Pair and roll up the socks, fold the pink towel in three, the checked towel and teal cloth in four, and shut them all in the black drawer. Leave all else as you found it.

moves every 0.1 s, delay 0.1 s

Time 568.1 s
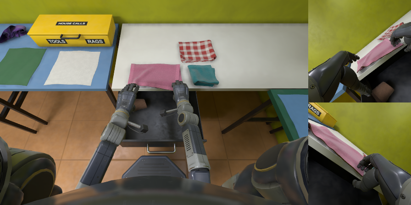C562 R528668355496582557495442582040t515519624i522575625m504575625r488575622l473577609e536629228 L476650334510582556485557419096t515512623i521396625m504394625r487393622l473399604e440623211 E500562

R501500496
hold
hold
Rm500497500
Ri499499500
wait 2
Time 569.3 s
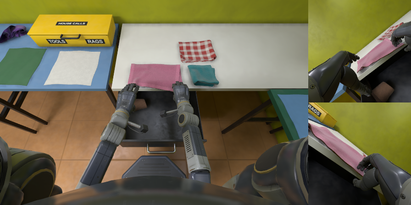C562 R528667355496582558495442582031t515524624i521570626m504571626r488570622l472572609e536628228 L477650334510582556485557419096t515512623i521396625m504394625r487393622l473399604e440623211 E500562

R500498501t500504500i500493499m500493499r500495500l500495500
R500498501t500504500i500494500r500495500l500495500
R500497500t500504500i500495500m500494500r500495500l500495500
R500497500t500504500i500495500m500495500r500495500l500495500
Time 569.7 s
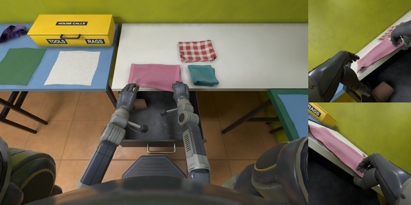C562 R528666355496582557494443582021t515529624i521564626m504565626r488564622l472566609e535628228 L476650334510582556485557419096t515512623i521396625m504394625r487393622l473399604e440623211 E500562

R500497501t500504500i500493500m500494500r500495500l500495500
R500498501t500505500i500494500m500494500r500495500l500495500
R500497501t499505500i500493500m500494500r500495500l500494500
R500497501t499505500i500493499m500493499r500495500l500494500
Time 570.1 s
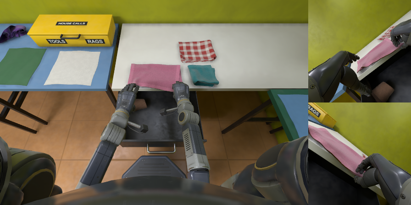C562 R528665356496582557494443582009t515534625i521556626m504559626r488557622l472559609e535628229 L477650334510582556485557419096t515512623i521396625m504394625r487393622l473399604e440623211 E500562

Rt500505500i500493499m500493499r500495500l501494500
Rt500505500i500494499m500493499r500494500l501494500
Rt500506500i500494499m500494500r500494500l500494500
Rm500493499r500494500
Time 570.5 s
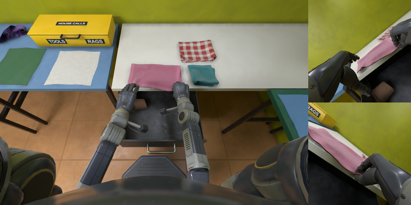C562 R528665356496582557494443582001t515536626i521552626m504553626r487550622l472551610e535628229 L477650334510582556485557419096t515512623i521396625m504394625r487393622l473399604e440623211 E500562

Ri500496499m500497499
Rt501515495i499492497m501496497
R501500500t502523492i498487495m501494497
Rt502527488i498484493m501493496
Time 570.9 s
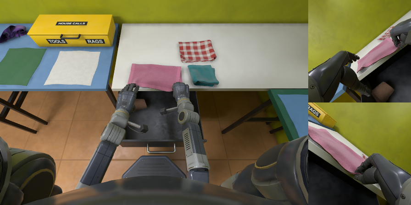C562 R528665356496582557494443582000t516538626i521552626m504551626r487547622l472549609e535628229 L477650334510582556485557419096t515512623i521396625m504394625r487393622l473399604e440623211 E500562

Rt502527489
hold
Ri496486494
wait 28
R501497499502500500500
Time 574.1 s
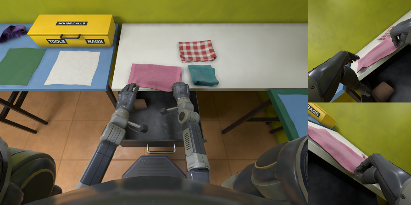C562 R528665356496582557494443582000t516540625i524551626m504550625r488546622l472549609e535629229 L476650334510582556485557419096t515512623i521396625m504394625r487393622l473399604e440623211 E500562

R501493499504500501500
R501489499507500501500
R502486500510501500500
R502486500511500500500
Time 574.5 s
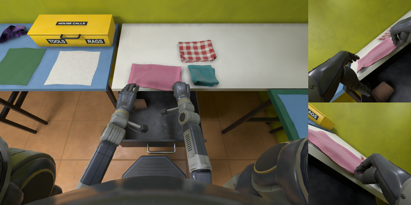C562 R529661357496577564495436577000t516540625i524551626m504550625r488546622l472549609e539629227 L476650334510582556485557419096t515512623i521396625m504394625r487393622l473399604e440623211 E500562

R502487501511500501500
R503486504511500501500
R504486507511500501500
R505486510511500501500
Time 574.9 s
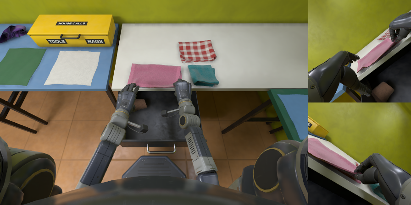C562 R530655359495565576496424565000t516540625i524551626m504550625r488546622l472549609e547630228 L476650334510582556485557419096t515512623i521396625m504394625r487393622l473399604e440623211 E500562

R505489511510500501500
R505492512509500501500
R506497513507500500500
R506500514505500500500
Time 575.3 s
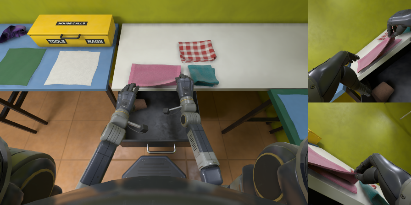C562 R532651364495555583497416555000t516540625i524551626m504550625r488546622l472549609e550631232 L476650334510582556485557419096t515512623i521396625m504394625r487393622l473399604e440623211 E500562

R506501514504500500500
R506502513504500500500
R505502511503500500500
R503502508502500500500
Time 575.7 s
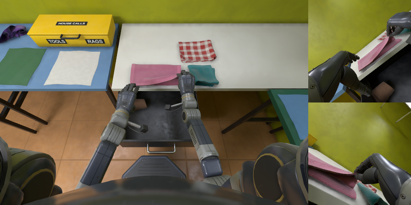C562 R535651371495548587497413548000t516540625i524551626m504550625r488546622l472549609e552632240 L476650334510582556485557419096t515512623i521396625m504394625r487393622l473399604e440623211 E500562

R502501505
R501501502
hold
hold
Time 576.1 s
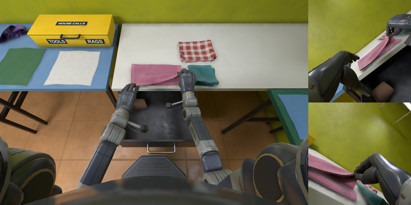C562 R535652373495547588497412547000t516540625i524551626m504551625r488546622l472549609e553632242 L476650334510582556485557419096t515512623i521396625m504394625r487393622l473399604e440623211 E500562

hold
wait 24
R500502499
R500504498499501500500
R500506497497501500500
